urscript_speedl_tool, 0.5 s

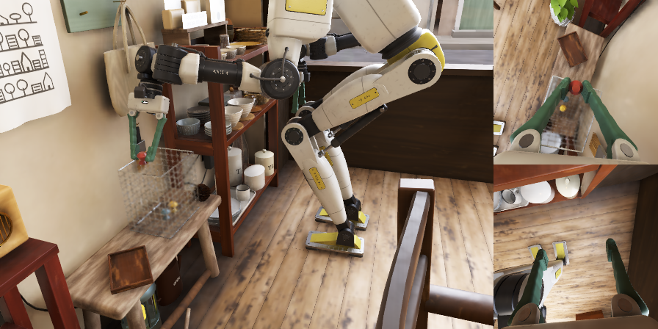R 217 486 1665, 0 100 0, 36 0 93, 124. L -295 389 925, -16 91 -38, -98 -9 20, 23. Camera 951, -2 42 91, 100 4 0

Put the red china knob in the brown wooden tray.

speedl(in_tool([0.000, 0.001, 0.000, 0.00, 0.00, 0.00]), a=5) # right
rq_move(0) # right
speedl(in_tool([0.203, -0.026, 0.090, -0.04, 0.05, 0.01]), a=5) # left
rq_move(231) # left
